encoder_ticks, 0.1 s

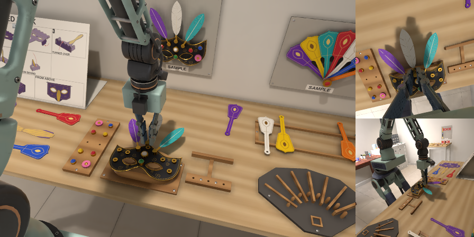R joints 8 33 1 119 0 29 -7, 443 -57 86, -1 0 -100, -1 -100 0, 12. Torso joints 362. Camera -31 -232 615, 73 14 -67, 21 -98 3
2144,2426,2054,3400,2043,2373,1972,12,362

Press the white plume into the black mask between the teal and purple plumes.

2144,2428,2054,3400,2043,2371,1971,0,362
